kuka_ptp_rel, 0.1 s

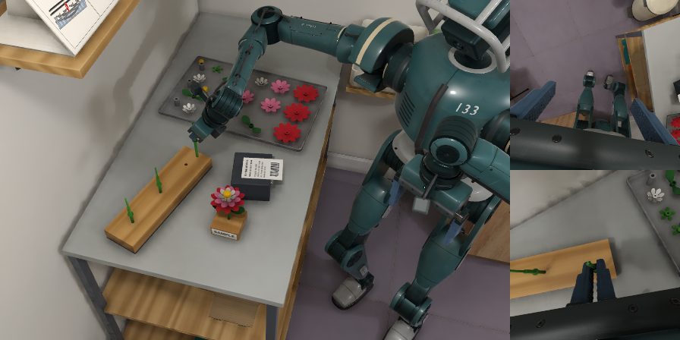R joints 65 77 -74 108 50 -94 -74, 428 -507 161, 14 -54 -83, -97 -26 1, 7. L joints 112 38 -77 104 -66 110 -108, 390 147 400, 0 0 -100, 0 -100 0, 110. Torso joints 422. Base. Camera 997 346 1197, -44 -47 -76, -73 68 0

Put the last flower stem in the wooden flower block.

R: PTP_REL {A1 -0.16, A2 -1.41, A3 0.00, A4 -0.50, A5 -0.36, A6 -0.52, A7 0.67}
R: GRIP(0.0)
